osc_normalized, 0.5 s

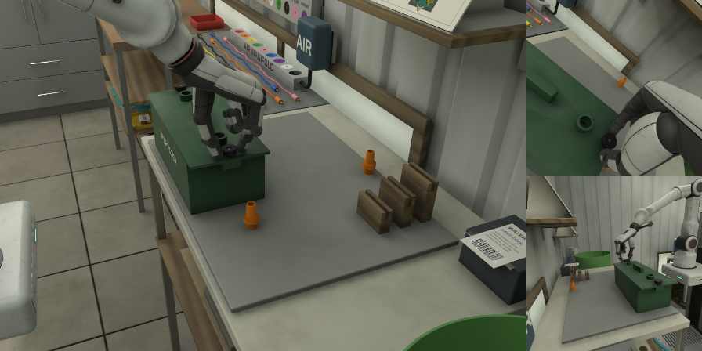R 555 47 160, -1 0 -100, 99 14 -1, 14, tips 21 42 177, 22 92 178, 10 63 99, -14 58 89, -31 58 80. Base. Camera 321 -763 612, 30 80 -52, 94 -35 0

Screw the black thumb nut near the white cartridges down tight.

[0.000, 0.000, 0.000, 0.000, 0.000, 0.000, 0.96, -0.131, 0.067, -0.003, 0.122, -0.065, -0.003, 0.000, 0.000, 0.000, 0.000, 0.000, 0.000, 0.000, 0.000, 0.000, 0.000, 0.000, 0.000]
